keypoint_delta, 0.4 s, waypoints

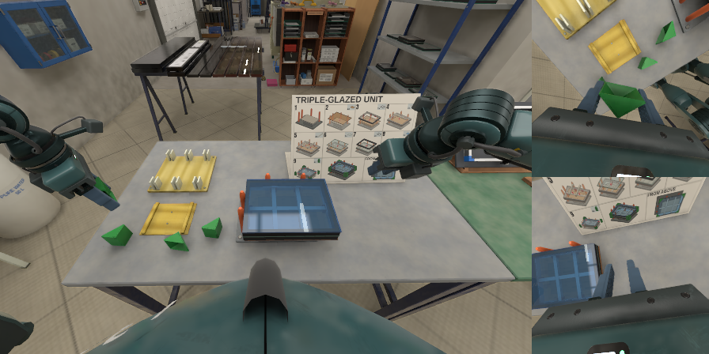R 271 309 334, -3 87 48, 100 -1 7, 24. L -356 333 274, 13 98 13, 70 0 -71, 58. Base. Head 0 45. Camera 548, 0 71 71, 100 0 0

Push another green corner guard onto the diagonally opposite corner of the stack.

R407513503458512469531509493 L491500498492501512509500493 B500500500
